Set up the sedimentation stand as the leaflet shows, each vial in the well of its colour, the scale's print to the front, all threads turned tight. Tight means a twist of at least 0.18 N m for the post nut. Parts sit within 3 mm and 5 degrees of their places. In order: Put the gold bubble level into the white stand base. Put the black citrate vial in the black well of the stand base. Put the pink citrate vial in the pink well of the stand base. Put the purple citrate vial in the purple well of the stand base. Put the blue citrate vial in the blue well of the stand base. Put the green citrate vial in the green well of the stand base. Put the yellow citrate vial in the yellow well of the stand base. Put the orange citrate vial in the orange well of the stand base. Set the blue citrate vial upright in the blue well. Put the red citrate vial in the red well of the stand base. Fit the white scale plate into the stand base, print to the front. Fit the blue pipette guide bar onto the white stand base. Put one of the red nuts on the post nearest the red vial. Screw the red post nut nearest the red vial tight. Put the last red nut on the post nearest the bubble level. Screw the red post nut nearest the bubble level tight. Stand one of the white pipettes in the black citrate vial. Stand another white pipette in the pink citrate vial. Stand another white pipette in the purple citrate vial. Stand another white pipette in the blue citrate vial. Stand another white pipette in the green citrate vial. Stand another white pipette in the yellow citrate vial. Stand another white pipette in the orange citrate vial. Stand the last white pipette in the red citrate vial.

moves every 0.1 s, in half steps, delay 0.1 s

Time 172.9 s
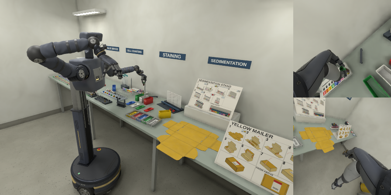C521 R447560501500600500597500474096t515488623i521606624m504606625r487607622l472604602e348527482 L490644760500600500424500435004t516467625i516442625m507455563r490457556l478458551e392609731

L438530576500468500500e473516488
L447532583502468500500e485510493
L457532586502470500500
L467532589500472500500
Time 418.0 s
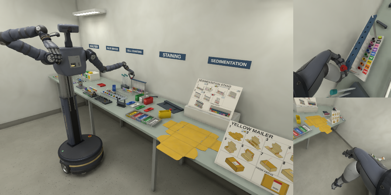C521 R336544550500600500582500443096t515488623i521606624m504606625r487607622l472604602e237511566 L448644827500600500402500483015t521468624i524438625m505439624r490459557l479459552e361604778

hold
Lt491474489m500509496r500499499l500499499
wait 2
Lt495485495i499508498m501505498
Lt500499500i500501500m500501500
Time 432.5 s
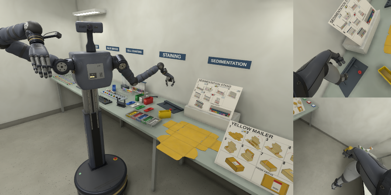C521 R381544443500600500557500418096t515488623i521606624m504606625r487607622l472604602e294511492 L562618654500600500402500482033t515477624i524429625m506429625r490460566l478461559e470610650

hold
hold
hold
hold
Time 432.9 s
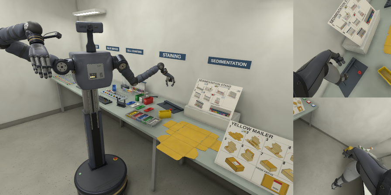C521 R381544443500600500557500418096t515488623i521606624m504606625r487607622l472604602e293511492 L562618653500600500402500482033t515477624i524429625m506429625r490460566l478461559e470610650

L508508495500498500500
L519520486500494500500
L532538477500486500500
L542556476500478500500
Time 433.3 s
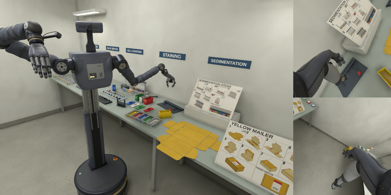C521 R381544443500600500557500418096t515488623i521606624m504606625r487607622l472604602e293511492 L566623650500600500403500477033t515477624i524429625m506429625r490460566l478461559e472611648

L541574482500470500500
L533584491500466500500
L521586506500464500500
L509580517502464498500
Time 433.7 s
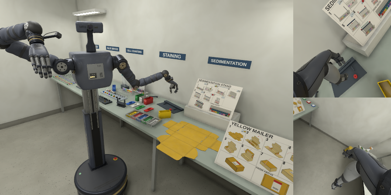C521 R381544443500600500557500418096t515488623i521606624m504606625r487607622l472604602e293511492 L573638648499600500409499458033t515477624i524429625m506429625r490460566l478461559e475614643

L498578526502466498500
L491578531500466500500
L487580531500464500500
L486584529500464500500
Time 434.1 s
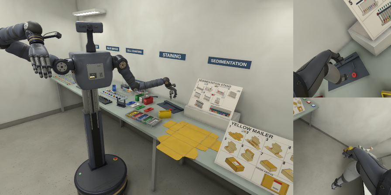C521 R381544443500600500557500418096t515488623i521606624m504606625r487607622l472604602e293511492 L572657655500600500426500433033t515477624i524429625m506429625r490460566l478461559e474620634

L492588521502468500500
L497588510502472500500e510510471
L500572502500478500500
L500552500500486498500
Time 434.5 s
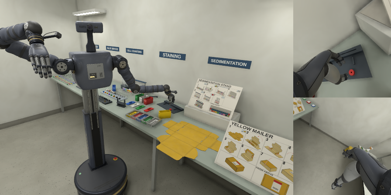C521 R381544443500600500557500418096t515488623i521606624m504606625r487607622l472604602e293511492 L571675658500600500441500419033t515477624i524429625m506429625r490460566l478461559e476623628

L500528500
hold
L500500500
hold
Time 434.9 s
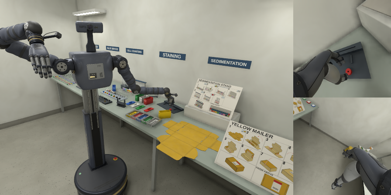C521 R381544443500600500557500418096t515488623i521606624m504606625r487607622l472604602e293511492 L571678658501600500443500418033t515477624i524429625m506429625r490460566l478461559e476623627

hold
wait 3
L498508500500494502500
L498516498500488502500
L498528498500484500500
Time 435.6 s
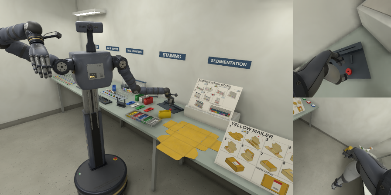C521 R381544443500600500557500418096t515488623i521606624m504606625r487607622l472604602e293511492 L571680658500600500446500416033t515477624i524429625m506429625r490460566l478461559e478623626

L498536498500482500500
L498538498500488500500
L500530498500494500500
L498518500
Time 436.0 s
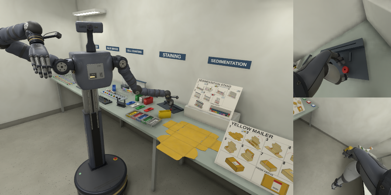C521 R381544443500600500557500418096t515488623i521606624m504606625r487607622l472604602e293511492 L570687657500600500455500411033t515477624i524429625m506429625r490460566l478461559e480623622

hold
L500500500
hold
Lt500495500i500504500m500504500
Li500505500m500505500
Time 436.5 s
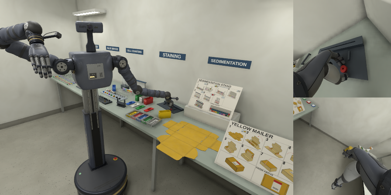C521 R381544443500600500557500418096t515488623i521606624m504606625r487607622l472604602e293511492 L570689657500600500455500411033t515477624i524429625m506429625r490460566l478461559e481623622

Lt500495500i500505500m500505500
Lt500496500i500505500m500505500
Lt500496500i500505500m500505500
Lt500501500i500506500m500505500
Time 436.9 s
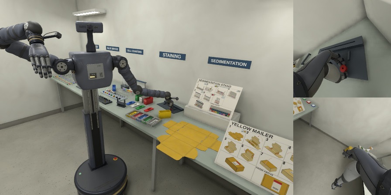C521 R381544443500600500557500418096t515488623i521606624m504606625r487607622l472604602e293511492 L570689657500600500455500411022t515472624i524435626m506435625r490460566l478461559e481623622

Lt500497499i499502499m500501499
Lt501491498i499502499m500501499r500500498l501500499
Lt502486496i499503498m500502498r500500497l501500497
Lm500504498r500500497
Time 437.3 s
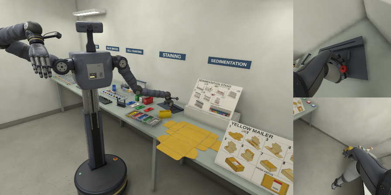C521 R381544443500600500557500418096t515488623i521606624m504606625r487607622l472604602e293511492 L570688657500600500455500411019t515471624i524437625m506437625r490460565l479461559e481623622

Lt501489497i499507498m500506498r500500497l501500497
L500498500r500500497
Lr500500497l500500498
Lr500500497l500500498
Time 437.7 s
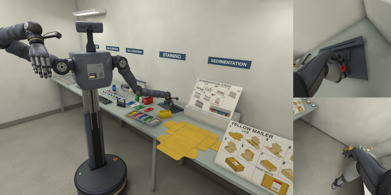C521 R381544443500600500557500418096t515488623i521606624m504606625r487607622l472604602e293511492 L570688657500600500455500411018t515470624i524437625m506437625r490460561l479460555e481623622

L500498500
L500486500r500499497l500499498
L500470500
L498454500
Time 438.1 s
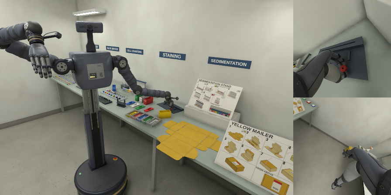C521 R381544443500600500557500418096t515488623i521606624m504606625r487607622l472604602e293511492 L570686657500600500455500411018t515470624i524437625m506437625r490460558l479460553e480623623

L494442501r499499499l500499499
L484426499500498500500
L476412498500494500500
L472404498500492502500r500498499
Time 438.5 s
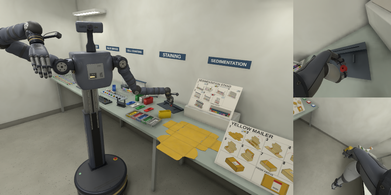C521 R381544443500600500557500418096t515488623i521606624m504606625r487607622l472604602e293511492 L569675657500600500456500410018t515470624i524437625m506437625r490459557l478459552e477624624

L472402500500492502500e489498517
L472404498500494500500e494494519
L472404498500494500500e499494516
L474410498500494502500e507492513
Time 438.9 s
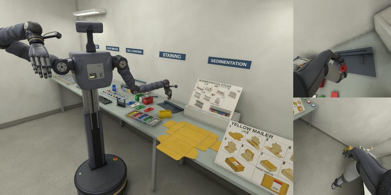C521 R381544443500600500557500418096t515488623i521606624m504606625r487607622l472604602e293511492 L562651657500600500461500408018t515470624i524437625m506437625r490457556l478459551e474624628

L476418500500494502500e511490513
L484436499
L490458499
L496480500
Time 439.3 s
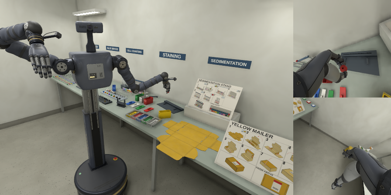C521 R381544443500600500557500418096t515488623i521606624m504606625r487607622l472604602e294511492 L558636657500600500464500407018t515470624i524437625m506437625r490457556l478459551e476622630

hold
L500498500500498500500
L500500500
L500500500
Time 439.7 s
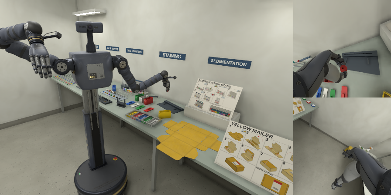C521 R381544443500600500557500418096t515488623i521606624m504606625r487607622l472604602e293511492 L557634657500600500465500406018t515470624i524437625m506437625r490457556l478459551e476622630

hold
B494500502
B485500505
B474500509
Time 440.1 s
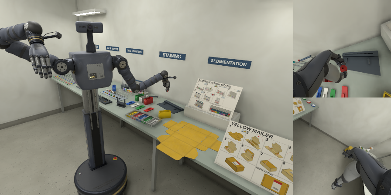C521 R381544444500600500557501418096t515488623i521606624m504606625r487607622l472604602e292511494 L556634659499600501465500406018t515470624i524437625m506437625r490457556l478459551e474622633

B463500513
B453499516
B446499518
B440499519
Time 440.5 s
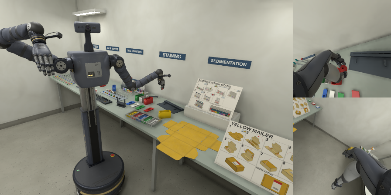C521 R376544460500600500561500421096t515488623i521606624m504606625r487607622l472604602e285511505 L540634683500600500470500405018t515470624i524437625m506437625r490457556l478459551e461622652

B436499520
L498498500t500490497 B433499523
B433498523
L498500502 B433498522
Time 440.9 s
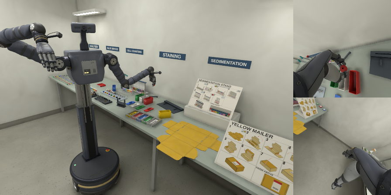C521 R366544482500600500566500425096t515488623i521606624m504606625r487607622l472604602e273511521 L516634715500600500476500403018t515470624i524437625m506437625r490457556l478459551e439622679

B436499520
B441499517
L502498496 B448499517
B456499515
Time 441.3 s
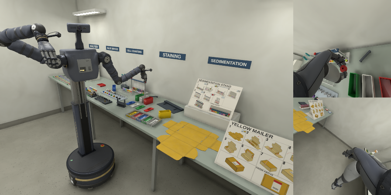C521 R356544502500600500570500429096t515488623i521606624m504606625r487607622l472604602e261511535 L492634744500600500482500402018t515470624i524437625m506437625r490457556l478459551e417622703

B465499511
B476500507
B487500503
hold
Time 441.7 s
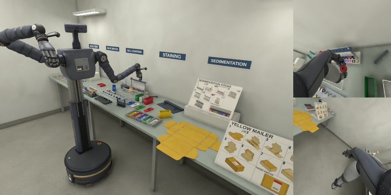C521 R351543511500600500572500431096t515488623i521606624m504606625r487607622l472604602e256511541 L481634755500600500484500401018t515470624i524437625m506437625r490457556l478459551e408622712

hold
hold
hold
hold
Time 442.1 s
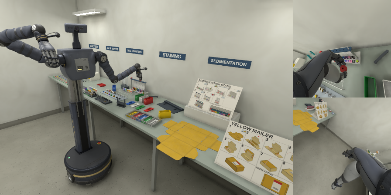C521 R352544510500600500572500431096t515488623i521606624m504606625r487607622l472604602e256511541 L482634754500600500484500401018t515470624i524437625m506437625r490457556l478459551e408622712

hold
hold
hold
hold
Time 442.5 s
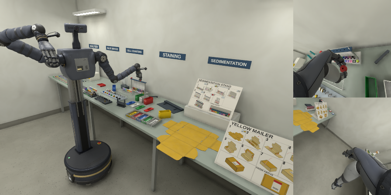C521 R352544510500600500572500431096t515488623i521606624m504606625r487607622l472604602e256511541 L482634755500600500484500401018t515470624i524437625m506437625r490457556l478459551e408622712

hold
L505498514
L514494529
L532492547500494500500
